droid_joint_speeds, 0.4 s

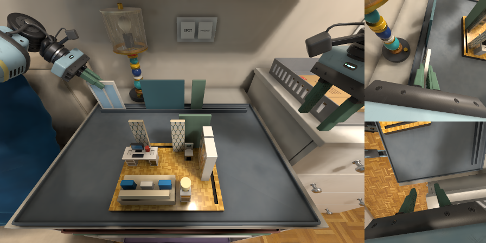R joints 154 59 -94 114 -65 104 -36, 430 -285 201, 0 0 -100, 100 6 0, 45. L joints -48 140 89 47 -49 89 -82, 664 299 144, 4 -64 -77, -100 0 -6, 7. Torso joints 319. Base. Head 0 45. Camera 223 0 392, 71 0 -71, 0 -100 0

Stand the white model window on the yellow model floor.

[0.00, 0.00, 0.00, 0.00, 0.00, 0.00, 0.00, 0.59, 0.10, 0.00, -0.02, 0.03, 0.03, 0.05, 0.09, 0.96, 0.000, 0.000, 0.000, 0.000, 0.00, 0.00]
